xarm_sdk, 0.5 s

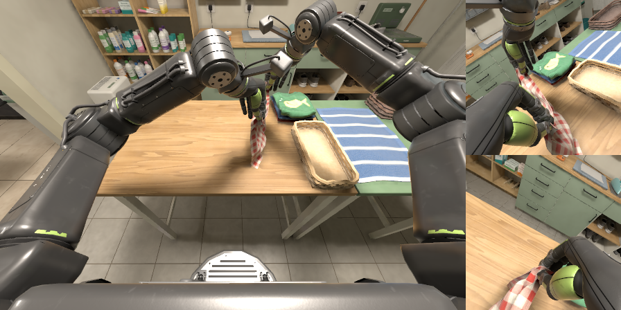R 637 -127 214, -5 20 -98, 100 1 -5, 0, tips 15 53 119, 21 59 126, 4 55 125, -12 51 122, -27 52 109. L 470 -77 214, 0 -28 -96, -92 37 -10, 0, tips 15 -44 123, 22 -52 126, 8 -51 127, -13 -47 121, -28 -49 109. Base. Head 0 50. Camera 101 -1 482, 64 0 -77, 0 -100 0
right.set_servo_cartesian([636.8, -126.6, 214.2, -177.0, -11.6, 89.7])
right.set_gripper_position(0)
right.move_thumb(15.1, 53.2, 119.5)
right.move_index(20.9, 59.0, 126.0)
right.move_middle(3.6, 55.0, 124.6)
right.move_ring(-12.3, 50.5, 121.8)
right.move_little(-27.5, 52.4, 109.0)
left.set_servo_cartesian([469.6, -77.1, 213.9, -173.9, -14.8, -113.3])
left.set_gripper_position(0)
left.move_thumb(15.4, -44.2, 123.4)
left.move_index(22.3, -51.9, 125.9)
left.move_middle(8.0, -51.0, 126.6)
left.move_ring(-12.7, -46.7, 121.3)
left.move_little(-27.7, -48.8, 109.2)
base.move(0.0, 0.0, 0.0)
head.move(-0.1, 50.0)

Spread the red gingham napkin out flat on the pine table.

right.set_servo_cartesian([645.4, -96.2, 195.2, -177.0, -11.6, 89.7])
right.move_thumb(19.1, 71.7, 108.4)
right.move_index(19.7, 38.1, 117.0)
right.move_middle(4.6, 47.6, 121.1)
right.move_little(-27.4, 52.3, 109.0)
left.set_servo_cartesian([477.4, -46.0, 194.4, -173.9, -14.8, -113.2])
left.move_thumb(19.8, -75.2, 106.2)
left.move_index(18.8, -32.3, 116.0)
left.move_middle(4.8, -39.4, 120.1)
left.move_ring(-12.7, -47.3, 121.1)
left.move_little(-27.7, -49.3, 109.4)
base.move(-0.1, 0.2, 0.0)
